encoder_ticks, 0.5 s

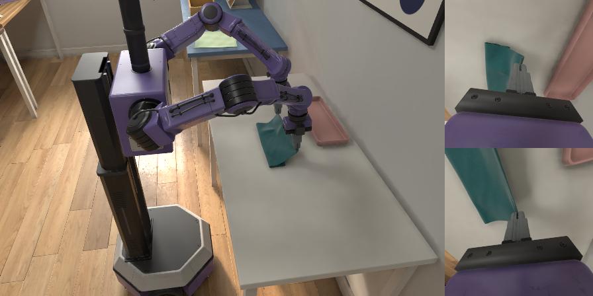R joints 121 13 40 79 110 67 -63, 592 -109 85, 10 0 -99, 99 -3 10, 2. L joints 122 16 41 83 -33 -70 -28, 577 117 95, 7 0 -100, 100 -2 7, 2. Torso joints 694. Base. Camera 193 -1050 893, 9 76 -64, 99 -13 -1
3419,2194,2507,2948,3299,2809,1329,2,3439,2229,2520,2988,1672,1257,1726,2,694,0,0,2048

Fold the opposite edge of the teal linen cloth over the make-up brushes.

3306,2139,2483,2812,3270,2693,1362,4,3328,2167,2500,2837,1587,1366,1670,3,694,0,0,2048
